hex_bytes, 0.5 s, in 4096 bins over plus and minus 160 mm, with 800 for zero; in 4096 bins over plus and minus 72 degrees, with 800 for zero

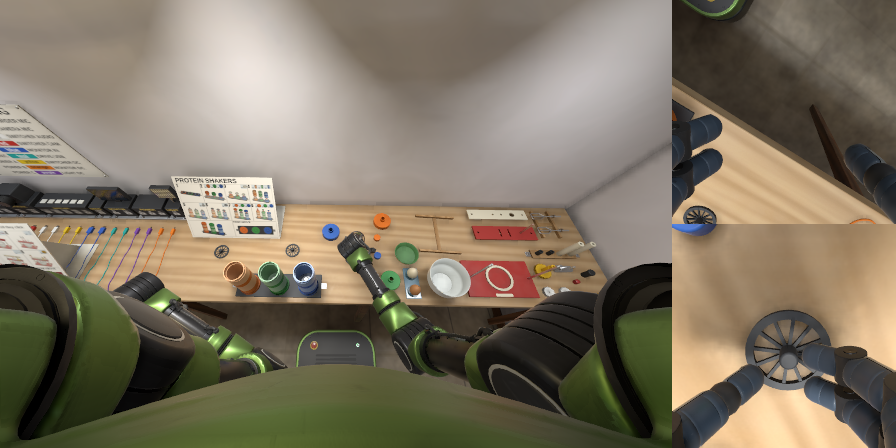R 78 924 386, 0 100 0, -36 0 -93, 24, tips 0 -21 145, 12 20 146, -12 19 146. L -520 755 91, 0 100 0, -88 0 -48, 76, tips 0 47 146, 12 -46 147, -12 -46 147. Base. Camera 968, 0 86 51, 100 0 0

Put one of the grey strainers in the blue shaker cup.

8087FA879800800800D0080080080080080080080080080080080080080080080065A800800800800800800800800800800800800
